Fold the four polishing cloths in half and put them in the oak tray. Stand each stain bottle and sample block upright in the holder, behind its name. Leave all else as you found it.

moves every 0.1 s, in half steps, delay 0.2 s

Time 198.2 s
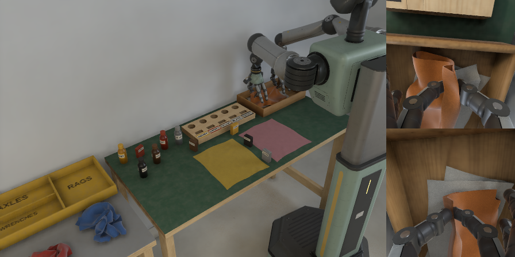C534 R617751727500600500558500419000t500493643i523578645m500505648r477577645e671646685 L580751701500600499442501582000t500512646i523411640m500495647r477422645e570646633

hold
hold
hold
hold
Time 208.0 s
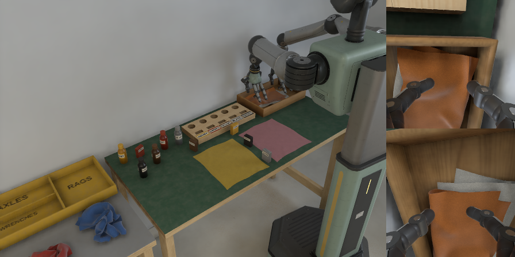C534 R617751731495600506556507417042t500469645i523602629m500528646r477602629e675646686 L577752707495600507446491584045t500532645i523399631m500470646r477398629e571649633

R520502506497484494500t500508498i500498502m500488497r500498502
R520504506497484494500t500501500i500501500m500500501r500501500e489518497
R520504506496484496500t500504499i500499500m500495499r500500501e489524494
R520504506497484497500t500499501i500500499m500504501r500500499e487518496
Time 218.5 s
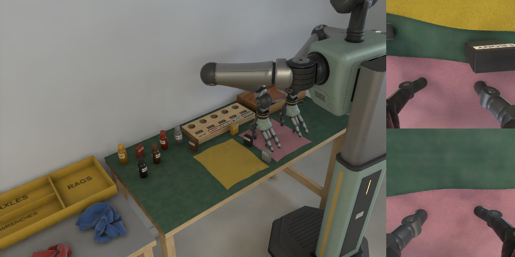C534 R615762629501600500558499418065t500458645i523602629m500540646r477601631e657656677 L574763601501600499442501582065t500542645i523399631m500460646r477398629e515654576

hold
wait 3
R504498501 L504498501
L504498504
hold
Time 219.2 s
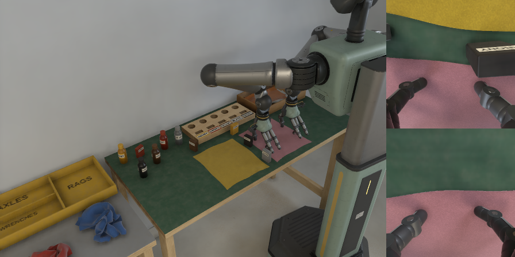C534 R615763629501600500558499418065t500458645i523602629m500540646r477601631e657657677 L574764601501600500442501582065t500542645i523399631m500460646r477398629e515655576

L503498500
hold
R501500499
hold
R503502500 L503502500
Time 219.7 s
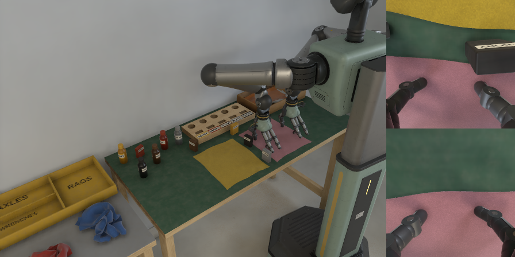C534 R615763630501600500558499418065t500458645i523602629m500540646r477601631e657657677 L574764602501600500442501582065t500542645i523399631m500460646r477398629e515655576

R503504500
L503502497
R501502499 L503502497
R503502497 L501502499
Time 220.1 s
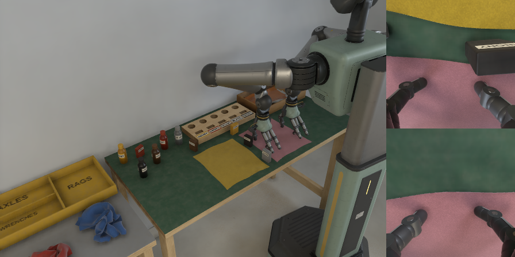C534 R615763630501600500558499418065t500458645i523602629m500540646r477601631e657657677 L574764602501600500442501582065t500542645i523399631m500460646r477398629e515656577

R504502499
hold
hold
L503500500m500500501
L503502500
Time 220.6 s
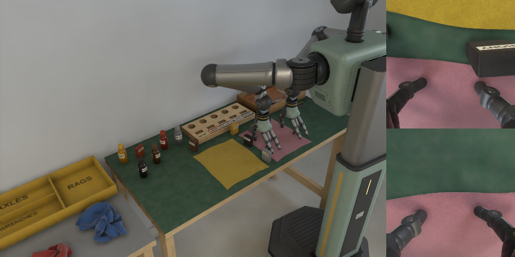C534 R615764630500600500558500418065t500458645i523602629m500540646r477601631e657658677 L574765602501600499442501582065t500542645i523399631m500459646r477398629e515656576

Rm500501501
R501502499
Rm500502501 L501502499
Lm500499501
hold
Rt500499500
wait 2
Rm500502500
L501502499499500501500
hold
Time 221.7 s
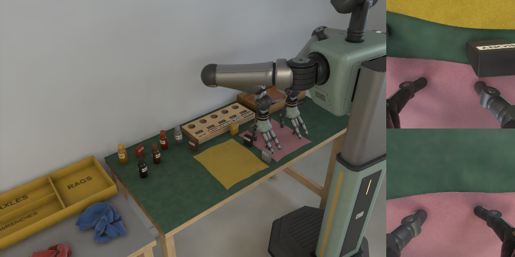C534 R615764630501600500558499418065t500458645i523602629m500540647r477601631e657658677 L574765602501600499442501582065t500542645i523399631m500460647r477398629e515656576

L501502499500500500500
Rm500503500
Rt500499501
Lt500501501m500498500
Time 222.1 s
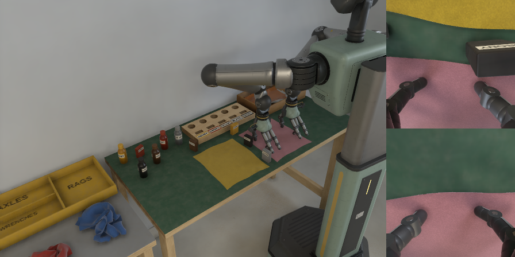C534 R615764630501600500558500418065t500458645i523602629m500541646r477601631e657658677 L574765602501600498442502582065t500542645i523399631m500459647r477398629e515656577

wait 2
Rt500502500m500498501r500502498 Lt500498500i500498498m500502500
Rt500506500m500494501 Lt500494500m500506500
Rt500509499m500490500 Lt500491500m500510500
Rt500512500m500488500 Lt500488500m500512500
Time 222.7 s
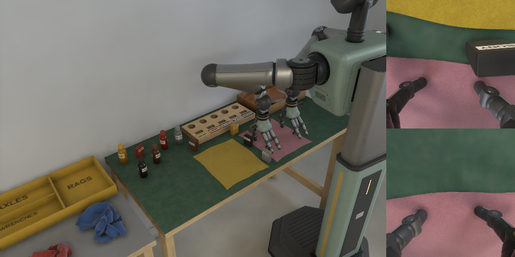C534 R615764630500600500558500418065t500458645i523602629m500540647r477600631e657658677 L574765602501600499442502582065t500542645i523399631m500459647r477398629e515656576

Rt500512500m500488500 Lt500488500m500512500
Rt500512500m500501500 Lt500488500m500512500
Rt500505499m500493499 Lt500487499m500500499
Rt500518495i500497503m500472492r500500499 Lt500495499i500498498m500507499
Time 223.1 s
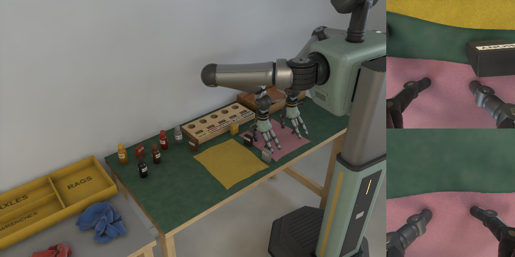C534 R615763629500600500558500419051t500466646i523602629m500534647r477600632e657657677 L574764602501600499442502582051t500534646i523400631m500466647r477398629e515656576

R506502497t500530488i500495504m500454480r500497502 L503502497t500482494i500501500m500528491r500504503
Rt500536484i500494505m500453474r500495504 Lt500472488i500503503m500545480r500506505
R504500499t500529486i500494505m500468481r500495504 Lt500466484i500505504m500546474r500506505
Rt500519492i500494505m500483493r500496503 Lt500473487i500505504m500531482r500506505
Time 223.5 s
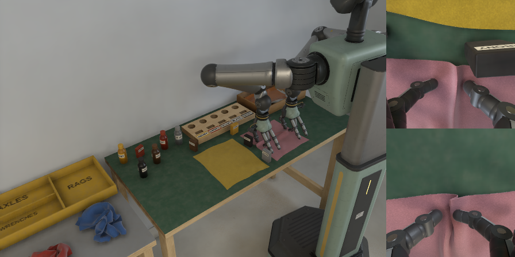C534 R615764630500600500558500419000t500486640i523599632m500502636r477595635e657658677 L574765602501600499442502582022t500522643i523402633m500483643r477400631e515656576

Rt500490506i500506495m500519512r500510491 Lt500479491i500506504m500522489r500506505
R501498499t500498502i500505496m500504506r500510492 Lt500479491i500506504r500507505
Rt500512496i500500499m500488497r500506495 Lt500478489m500524486r500507504
Rt500523490i500494505m500469482r500494504 Lt500476488i500505503m500526485r500506504
